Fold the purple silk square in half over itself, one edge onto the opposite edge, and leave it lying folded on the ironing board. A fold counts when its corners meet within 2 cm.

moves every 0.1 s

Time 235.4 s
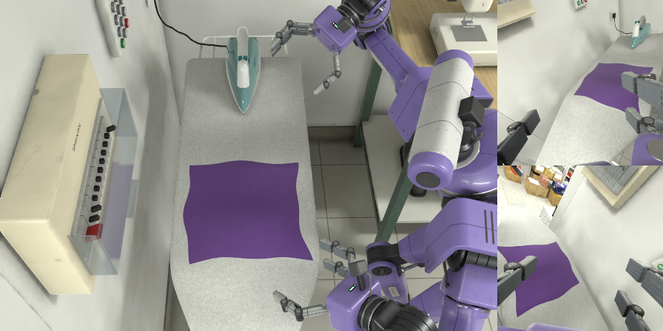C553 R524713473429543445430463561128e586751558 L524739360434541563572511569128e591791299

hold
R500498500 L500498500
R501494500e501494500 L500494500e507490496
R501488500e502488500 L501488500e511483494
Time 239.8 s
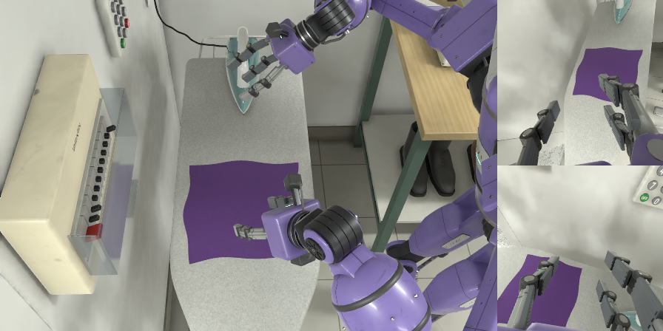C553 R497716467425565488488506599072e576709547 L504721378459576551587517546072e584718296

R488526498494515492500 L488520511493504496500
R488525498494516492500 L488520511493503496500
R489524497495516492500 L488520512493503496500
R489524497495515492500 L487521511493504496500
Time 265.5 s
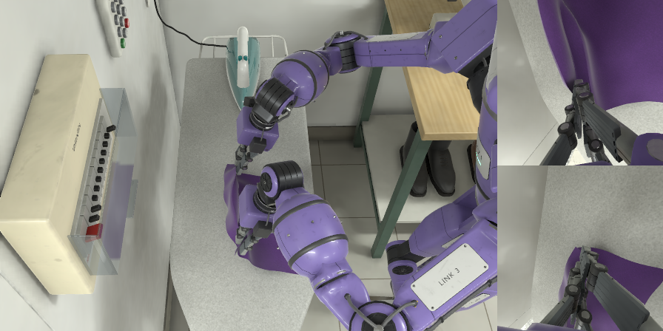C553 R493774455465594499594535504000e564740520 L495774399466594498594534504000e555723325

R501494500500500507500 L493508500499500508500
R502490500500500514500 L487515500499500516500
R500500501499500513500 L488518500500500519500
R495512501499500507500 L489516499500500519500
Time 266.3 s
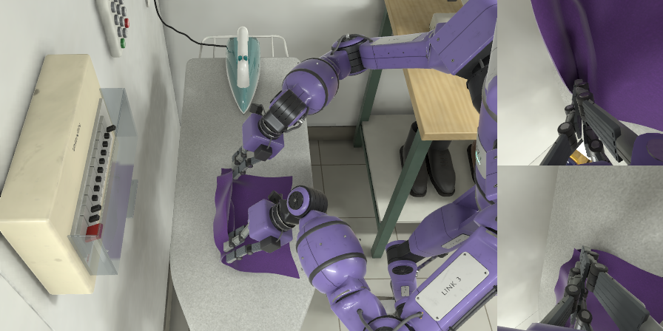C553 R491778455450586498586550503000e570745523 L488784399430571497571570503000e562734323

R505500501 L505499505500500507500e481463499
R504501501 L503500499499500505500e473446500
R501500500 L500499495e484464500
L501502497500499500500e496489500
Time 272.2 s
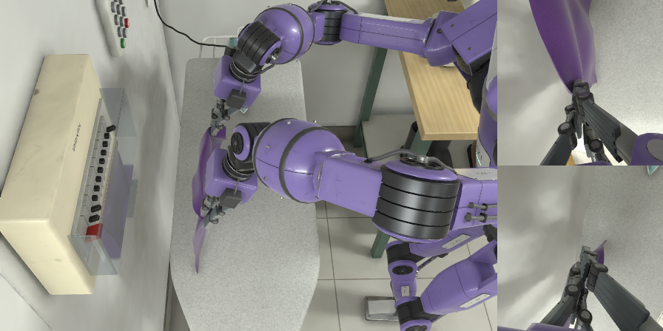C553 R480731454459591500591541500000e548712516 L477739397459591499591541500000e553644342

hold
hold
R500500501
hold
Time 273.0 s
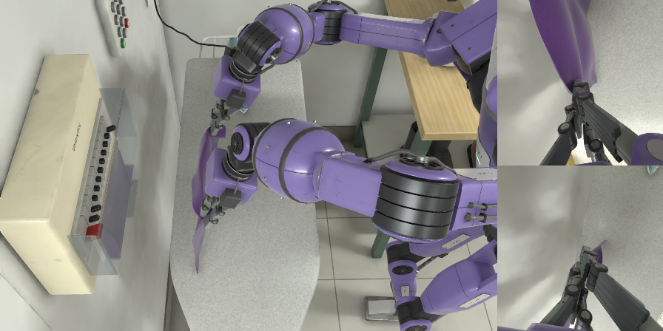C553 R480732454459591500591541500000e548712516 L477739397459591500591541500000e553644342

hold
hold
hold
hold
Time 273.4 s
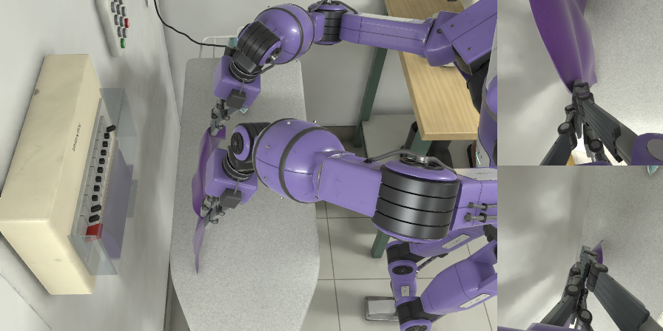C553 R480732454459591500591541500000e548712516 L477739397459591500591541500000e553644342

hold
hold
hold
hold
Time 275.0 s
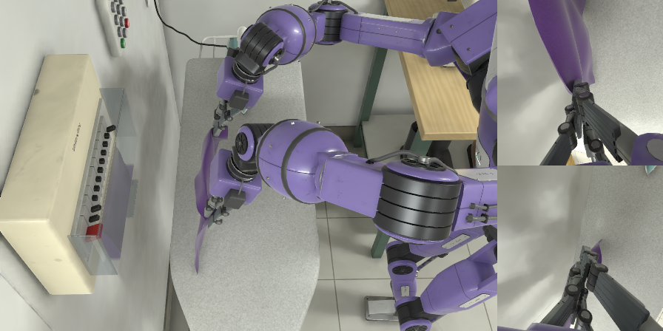C553 R481732454459591500591541500000e549713517 L479740397459591500591541500000e553644341

R528509501e510499516 L533508500
R533512500e512496520 L539511500
R533519501 L537518500
R531527501 L534526500e498510491
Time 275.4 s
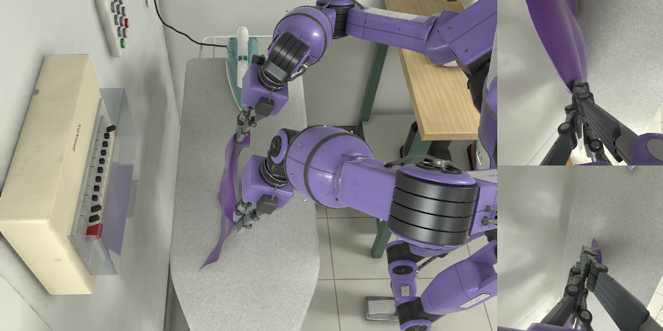C553 R496739454459591500591541500000e554714524 L496746397459591499591541500000e556641338

R529533501 L531532500e493520489
R529534500 L529534500e491519494
R530537500501500500500e509513506 L530537499500500500500e490520498
R528535501500500502500e518520510 L529535500500500501500e489521500
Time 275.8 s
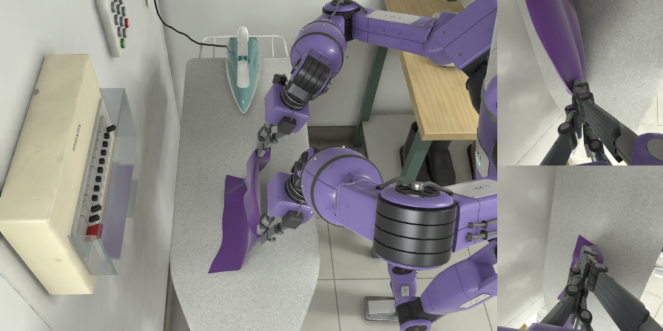C553 R507753454459591501591541500000e560721529 L508759397459591499591541500000e553650335

R525532501 L525533500e489520501
R522528501e518523504 L521528500e490519503
R516522500e512520501 L516522500e492516502
R510514500 L510514499e495511501
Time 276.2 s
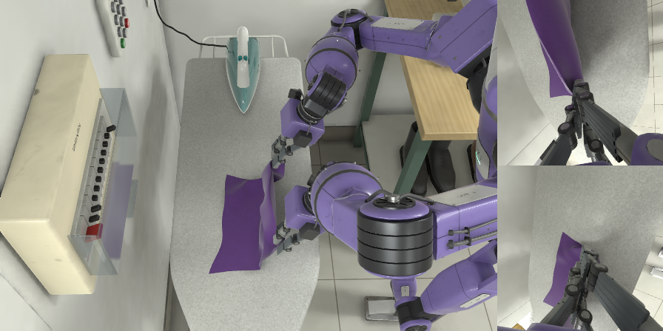C553 R517765454457590500590543500000e568731532 L517772397458591500591542500000e549658336

R503503500 L503504500500500501500e498503502
hold
hold
hold
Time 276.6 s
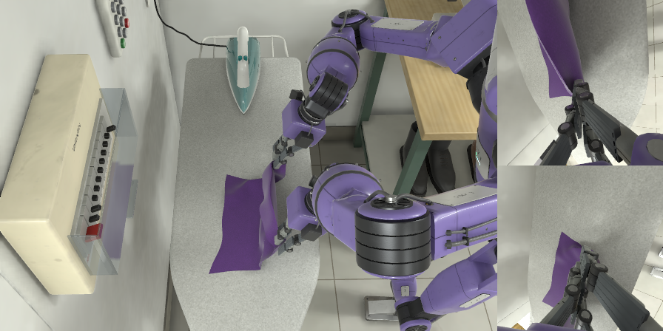C553 R517766454457590500590543500000e568732532 L518773397457590500590543500000e548659336

hold
hold
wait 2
R513501501500504499500 L510506499500504499500
R527503501500508498500 L519512499500508498500
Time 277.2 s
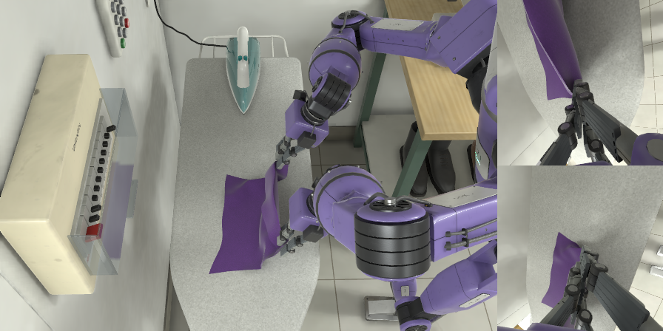C553 R519766454458591501591542498000e569732532 L519774397458591501591542498000e548660335

R532505501501507497500 L522517499500506497500
R529506501501503496500 L520519499499502496500
R521506502500501495500 L514517499499500495500
R514506503500500495500 L508513499499500495500e496504506
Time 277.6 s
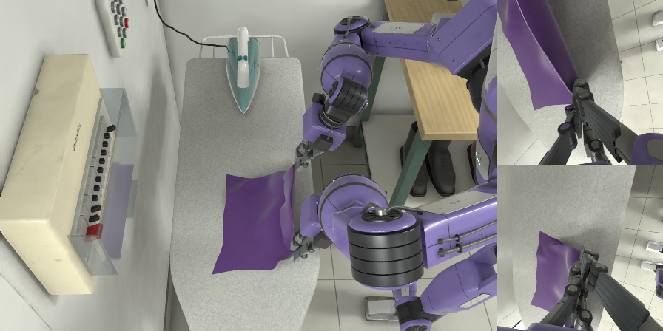C553 R532769454464593503593536493000e571736531 L528781398464593503593536493000e547665335

R507503502500500497500 L503507498
R503501502 L501503497
hold
hold
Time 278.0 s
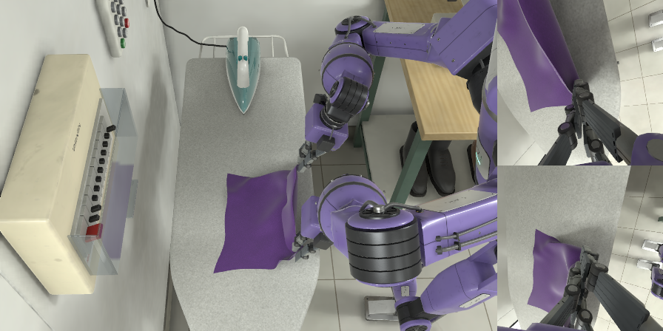C553 R533770454466594502594535493000e572737531 L529782398465594503593535492000e546665336

hold
R500510503501501501500 L498499498499499501500
R499519503501501502500 L496496497499499504500
R496516503501500503500 L492493497500499507500
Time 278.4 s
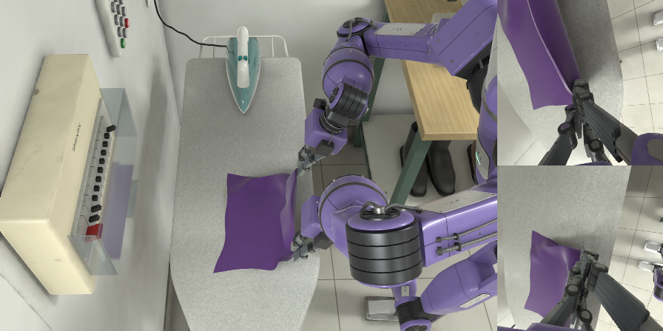C553 R533775455464593503593536493000e574739532 L527781397462592503592538492000e546665336

R491507502501500504500 L488491498500499508500
R484500502500501506500e500496502 L483491498500500509500
R479496502500500507500e498493501 L479492499500500509500
R474494502501500507500e496494500 L475495499500499509500
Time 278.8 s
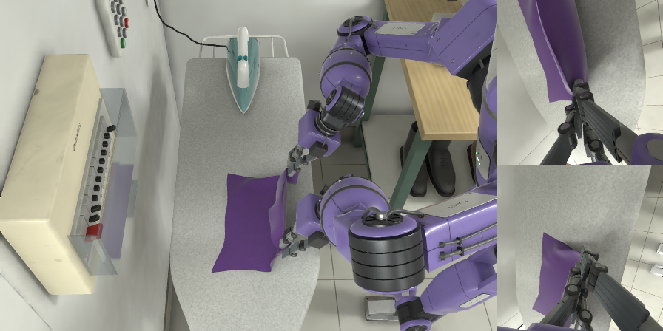C553 R526774455456590503590544493000e574738533 L520777397450587504586550493000e547666334

R470496502501500507500e495496498 L472499499500499510500
R468502502501500507500e496499498 L470505499501500509500
R468507502501500507500e498501498 L471510499501500507500
R470513502501501506500e500503497 L473513499500500506500
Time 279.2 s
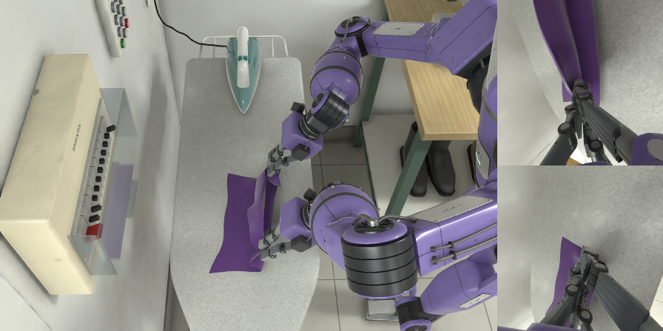C553 R512776455448585504585552493000e572737531 L508780398441580505580559494000e546670334

R474516502e500505497 L477514500
R485511502500500502500 L486510500500499502500
R495504502
hold
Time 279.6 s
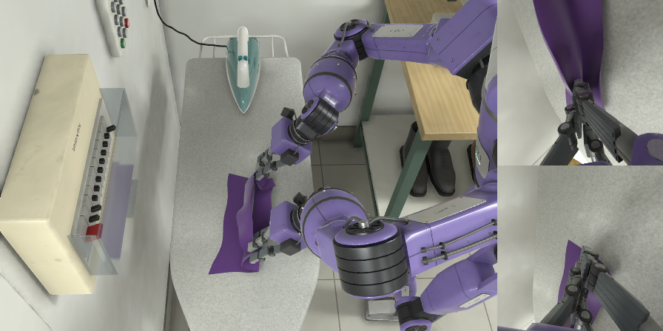C553 R507780455446584504584554493000e572739530 L503783398439579505579561494000e544675336

hold
hold
hold
R504487500500497495500 L506488499499497495500
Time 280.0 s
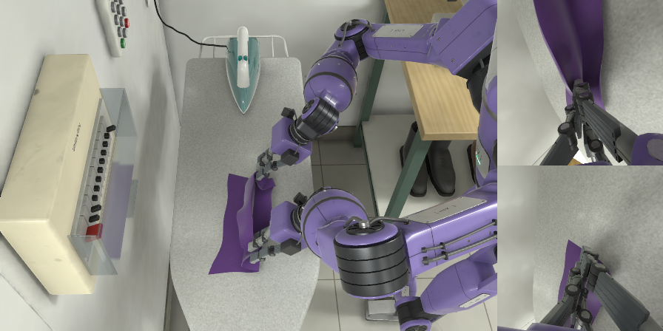C553 R507780455447585504584553494000e572739530 L503783398440580504579561494000e544675336

R510473499500494491500 L513475498499494490500e506467504
R515461500500496493500 L519463499499495488500e512455502
R520457500500499495500 L524459500499498486500e518453497
R521452500500500492500 L526455500500499486500e523452495
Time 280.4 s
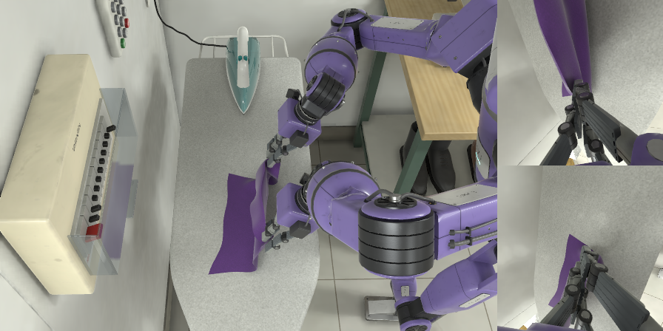C553 R515762455455589501589545498000e568731532 L512766398455589501589545498000e549658335

R522451501500500488500e481471496 L527455500500499486500e526455494
R522451501501500487500e479457500 L528455500499500486500e527462493
R522451501501500488500e481442504 L527454501499500488500e527467491
R522454501500500488500e487438506 L528457500499499489500e526474489
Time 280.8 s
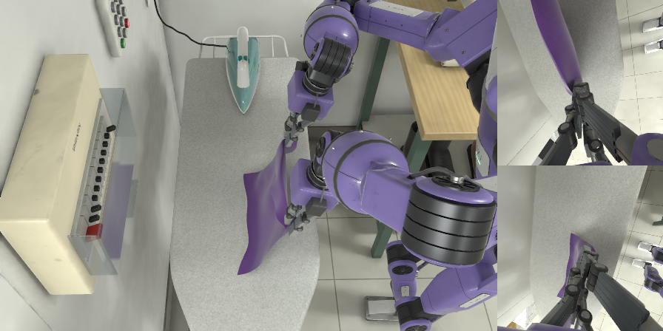C553 R524742455472596501596528498000e560713532 L524747398472596500596528498000e560641332

R521457501500500489500e494439506 L527459500500500490500e524480489
R519463501500500492500e500446505 L522464501500500492500
R515471501500500494500e502459504 L516471500499500494500
R508483501e502476502 L509483500499500496500
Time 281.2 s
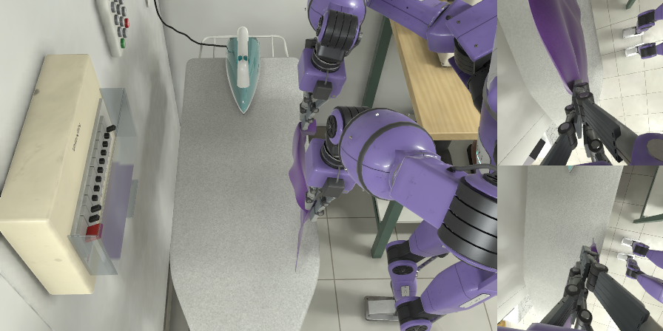C553 R532728455482598501598518499000e559691534 L533733398482598500598518498000e570634328

R500494501e502486501 L501494500
R489505500e501491501 L489506500
R480516500e499502499 L480517499
R470524500 L471524499
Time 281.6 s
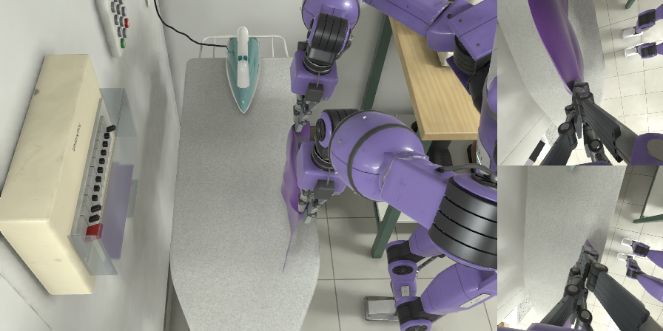C553 R528730455482598501598518499000e559688534 L529736398483599500598517498000e567635329

R464531500 L465530499
R462537500 L462536499
R461536500 L461536499
R461537500 L461536499500500502500e476522515
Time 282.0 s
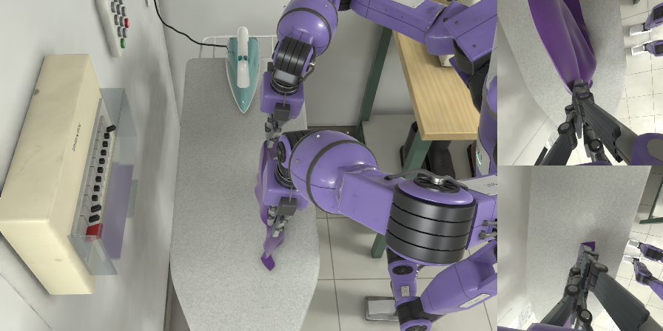C553 R510747455483599501599517498000e556697531 L511752398483599500599517498000e556645334

R461539500500500503500e496512496 L462536499500500503500e479522516
R461540500500501505500e495526490 L462536499500500504500e480525515
R461538500500501506500 L461536499500500505500e481526514
R463541500500500506500 L462536499500500507500e483525514
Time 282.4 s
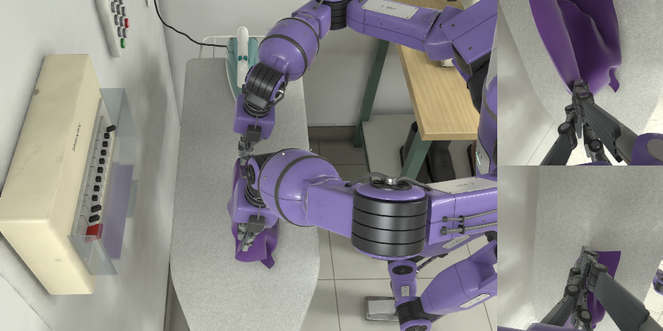C553 R493764455478598501598522498000e553707525 L494768397478598500598522498000e547656341

R463538501500500508500 L464533499500500508500e485525514
R465533500500500509500 L466530500500500508500e488524511
R468529500500500509500 L468526500501500508500e489522512
R470523500500500509500 L471520499501500509500
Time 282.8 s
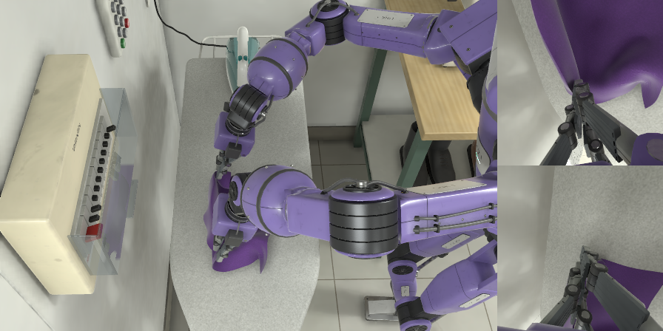C553 R479778454468595501595532498000e551715520 L480781397468595500595532498000e541667347

R474518500500500509500 L474514499500500510500
R482516500500500508500 L482512500500500508500
R490517501500500507500 L490513500500500506500
R496518501 L496514500
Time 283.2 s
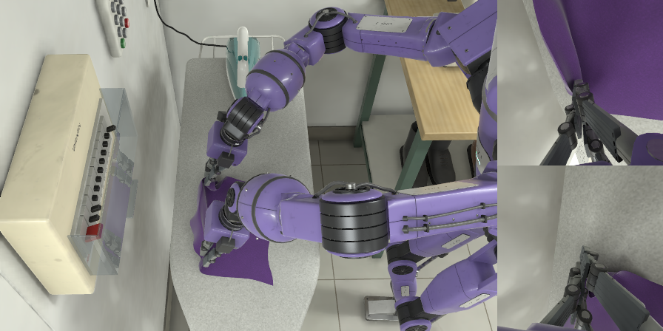C553 R472785454459591501591541498000e551720518 L473786397459591500591541498000e539672350

R500519500 L500514500
R501512500 L501510500
hold
R500500501 L500500499
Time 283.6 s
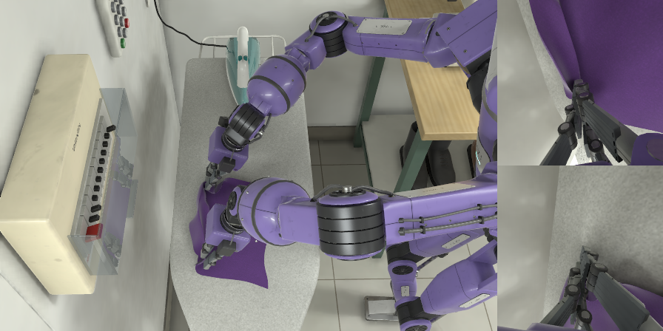C553 R472790454458591501591542498000e552723518 L473790397458591500591542498000e538675351

hold
hold
hold
R499485502500498500500 L499486501500498500500
R497469504500497500500 L497471502500497500500e504479501
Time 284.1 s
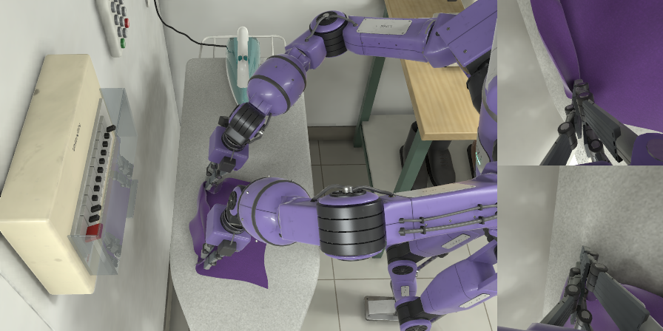C553 R472789454458591501591542498000e552722519 L473790397458591500591542499000e538674350

R495455505500498500500 L495457505500498501500
R494451505e495472505 L495454505
R492448504 L492451504
R491448504 L491451504
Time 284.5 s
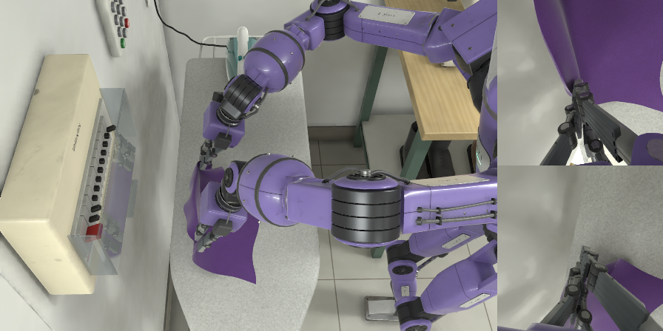C553 R469767457457591499591543501000e551711521 L471768399457590499590543501000e542662349

R491450505 L491453505
R490452506 L491455505
R491457505 L491459505e507482502
R493463505501500500500 L492465505
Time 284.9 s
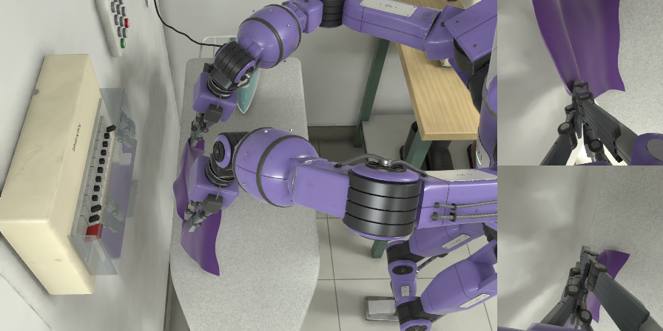C553 R466746459458591499591542501000e549701521 L467748402457591500591543501000e545653348

R494467505 L494471505
R495472505 L495474505
R497478505 L496479505
R498483505 L498485504
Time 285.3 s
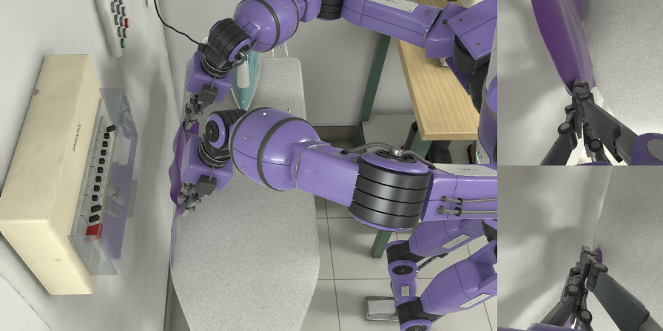C553 R464733461458591500591542501000e548695520 L465736404458591499591542501000e547649349

R499491503
R499497501 L499498500
hold
L500500500
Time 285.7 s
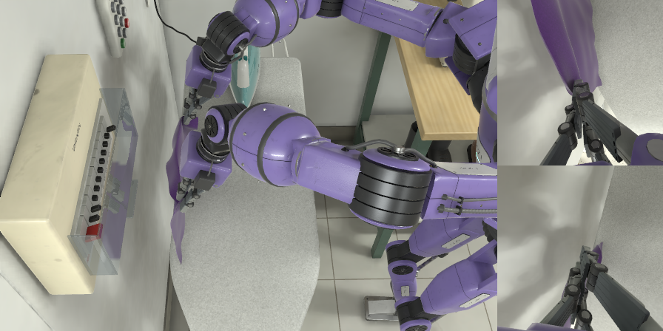C553 R463731462458591500591542501000e548694520 L464735404458591499591542501000e547649350

hold
hold
hold
hold
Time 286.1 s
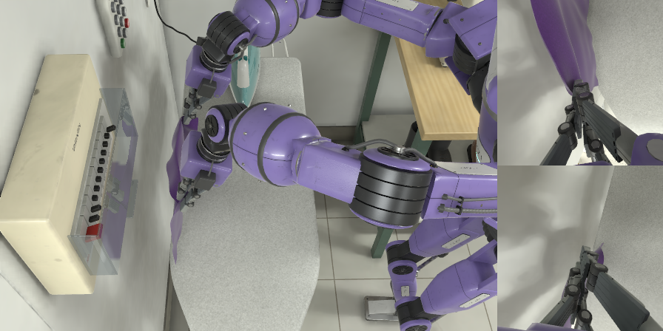C553 R463731462458591500591542501000e548694520 L465735405458591499591542501000e547649350

hold
hold
hold
hold
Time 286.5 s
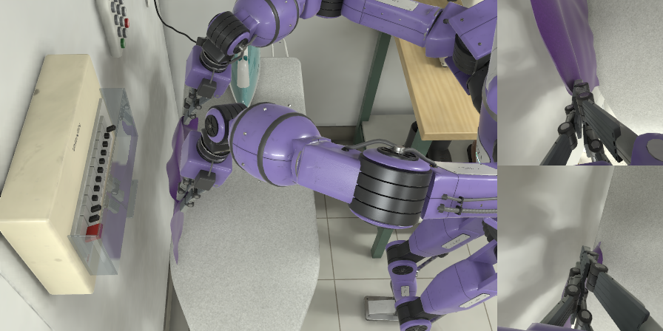C553 R463731462458591500591542501000e548694520 L465735405458591499591542501000e547649350

hold
R500500500
hold
hold
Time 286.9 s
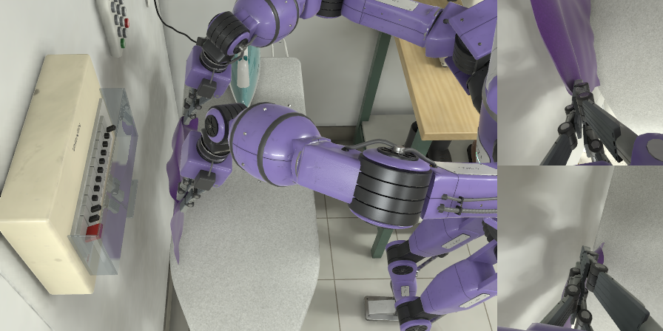C553 R463731462458591500591542501000e548694520 L465735404458591499591542501000e547649350

hold
hold
hold
hold
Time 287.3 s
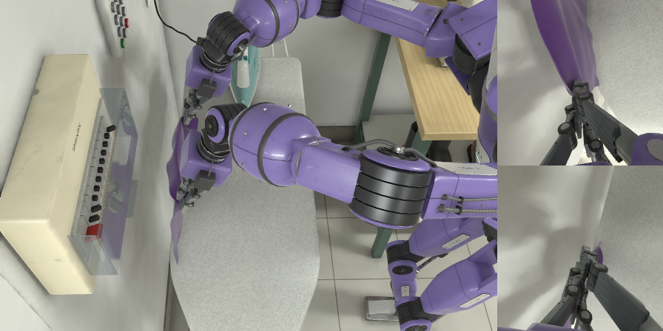C553 R463731462458591500591542501000e548694520 L465735404458591499591542501000e547649350

hold
hold
hold
hold
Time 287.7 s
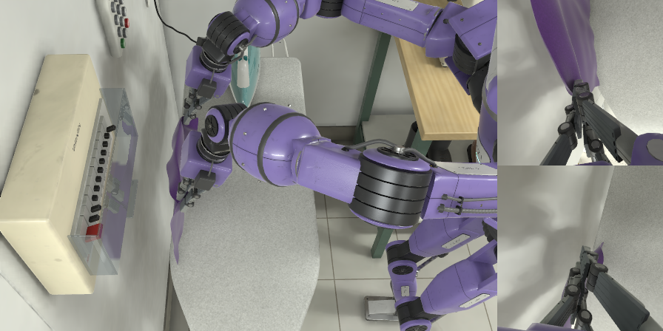C553 R463731462458591500591542501000e548694520 L465735404458591499591542501000e547649350

hold
hold
hold
hold
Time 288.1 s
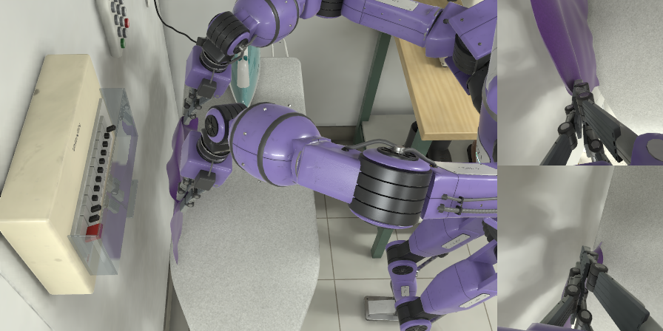C553 R463731462458591500591542501000e548694520 L465735404458591499591542501000e547649350

hold
hold
hold
hold
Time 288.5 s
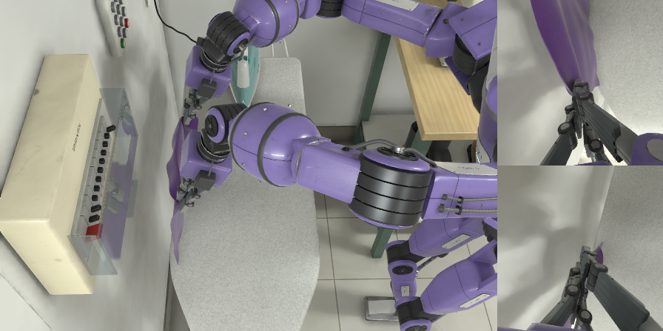C553 R463731462458591500591542501000e548694520 L465735404458591499591542501000e547649350

R508507500 L508506500
R518514500 L517512500
R526518501e512505517 L526515500
R531518502 L532516500
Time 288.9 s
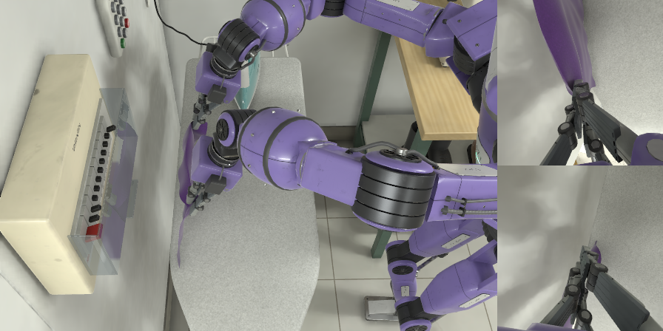C553 R468735462458591500591542501000e551696524 L469738404457591499591543501000e548648348

R535521501 L536521500e506492495
R535525500 L536525500
R534530501 L534528500
R534535501 L534534500
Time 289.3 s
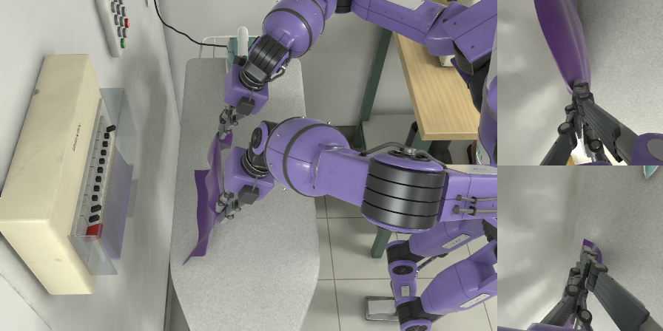C553 R483745462457590500590543501000e557700532 L485748405457590499590543501000e550646346

R533538501500500500500 L533537500
R531538501500500502500 L532537500500500501500
R531539500500500503500 L532538500500500503500e490519502
R530538500500500503500 L531537500499500504500e488523504
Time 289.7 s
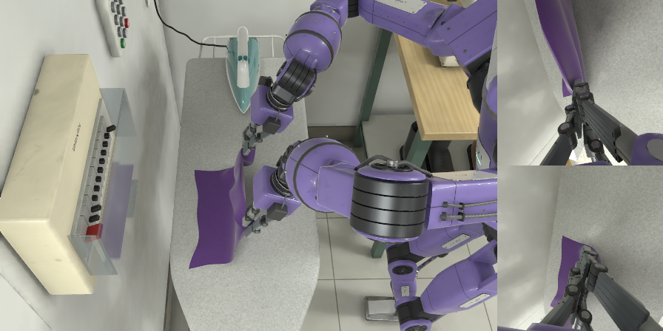C553 R499764462454589500589546501000e564708538 L501766405455589499589545501000e546653346

R529536501500500504500 L530535501500500504500e488528503
R529534501500500504500e521529508 L529532501500499504500e487531502
R528532500e524539506 L529530500500500505500e489532503
R528531500e525542503 L528529499500500505500e489533505
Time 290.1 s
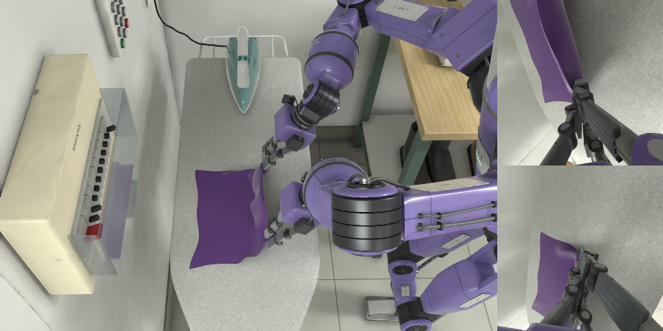C553 R511777462450587500587550501000e573721541 L512779405450587499587550501000e541666347

R523525501e523535502 L524523500500500505500
R518521500500500500500e520529501 L520519500500500504500
R512516500e516521500 L514514501500500503500
R508510500e511515499 L508509500500500502500
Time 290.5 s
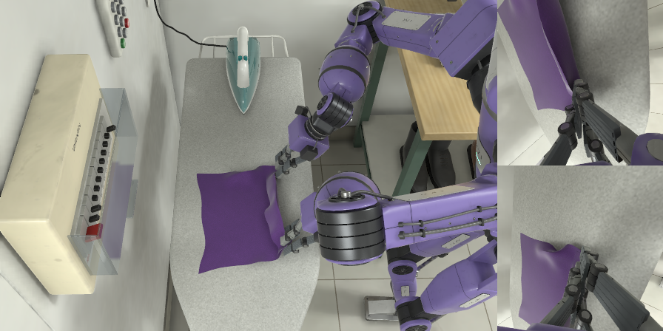C553 R520788462450587500587550501000e582734541 L523789405443582499582557501000e538678350

R504505500 L504504500
hold
hold
hold
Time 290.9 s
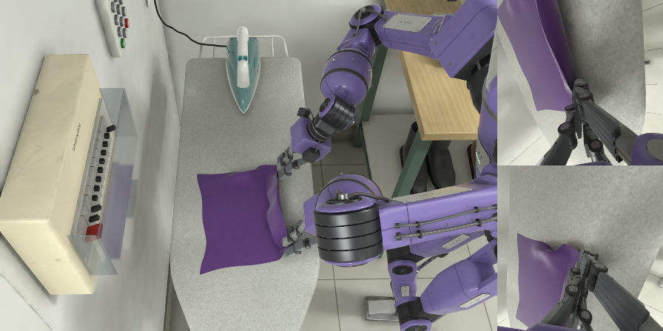C553 R521790462450587500587550501000e583736541 L524790405443582499582557501000e538679350

hold
hold
R500499500500500500540e503503500 L501498500500500501540
R501497500500500500540e505506499 L501496500500500501540
R502496500500500500540e505506499 L503495500500500500540
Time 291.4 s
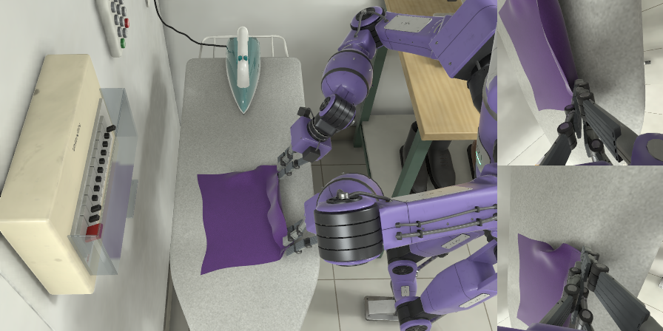C553 R522789462450587500587550501000e584737540 L524789405442582499582558501000e538679350

R503495501500500500540e504506500 L505494500500500499540
R504492500500500500540 L506491500500500499540
R504488499500500498526 L506488500500500498525
R499480497500499494500 L501481499500499493500
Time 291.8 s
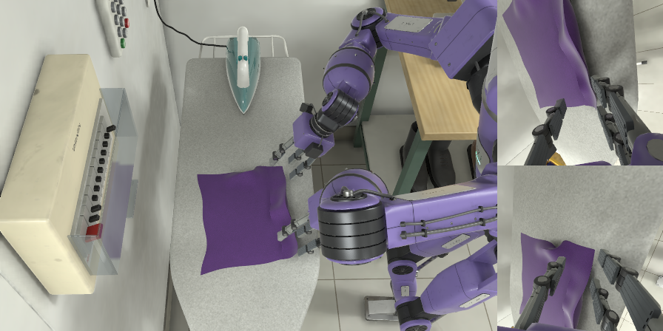C553 R523784462452588499588548501050e584737541 L527784405445584499584555501050e538675349

R494476496501498490500 L496477498500498488500
R485476494501498488500 L487475499500498485500e515456494
R478480491500498486500 L479479499500498484500
R470487490500498486500e464485478 L470487499501497484500
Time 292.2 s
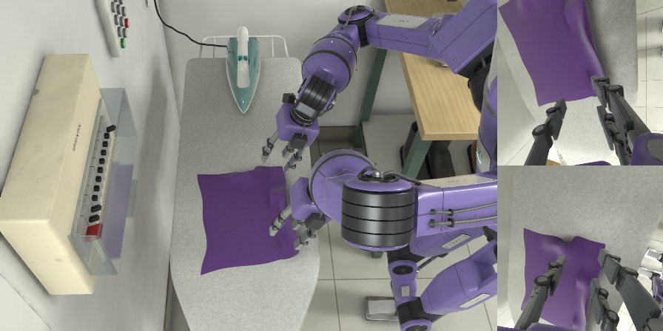C553 R516775459470595499595530504050e573732535 L520775404465593498593536504050e544659346

R466495491501498486500e464486476 L468497498501497483500
R468501492501498486500e469491475 L469502497501498484500
R475505494501498488500 L475504498502498486500
R487505497501498493500 L488505499501499491500
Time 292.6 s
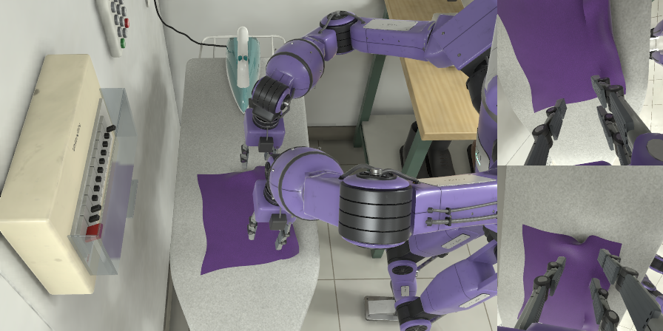C553 R504776456488599499599512507050e560728525 L509776403485599498599515508050e544658347

hold
L502499501500500500500
hold
hold
